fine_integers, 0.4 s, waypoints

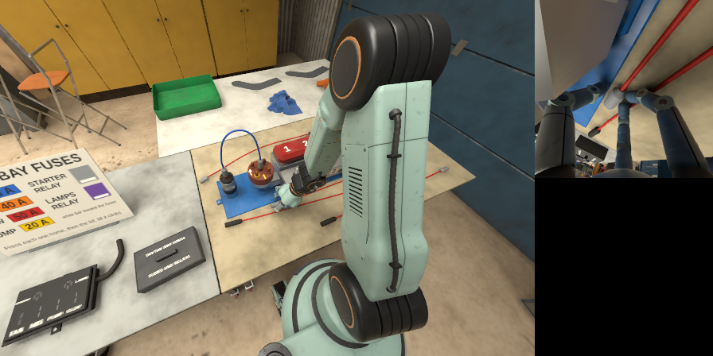R 337 24 16, 16 32 -93, -98 -1 -17, 25, tips 0 -36 147, 10 6 145, -12 7 147. Base. Head -20 55. Camera 37 186 697, 54 -20 -82, -34 -94 0
33656,2413,1609,-20109,19321,1528,2481,0,-3559,14692,1001,646,14543,-1191,681,14680,0,0,0,-3482,9588

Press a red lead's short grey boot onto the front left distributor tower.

33649,2337,1382,-20034,19483,1589,0,0,-877,14153,133,33,14145,346,-222,13717,-56,-28,0,-3478,9589
